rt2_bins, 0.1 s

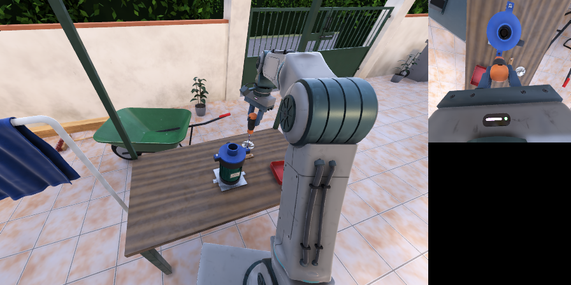R 571 59 378, -2 6 -100, 73 68 3, 32. Base. Head 7 42. Camera 6 160 750, 73 9 -67, 12 -99 0

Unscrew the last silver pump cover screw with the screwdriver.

0 128 128 128 127 128 174 203 128 128 128 128 128
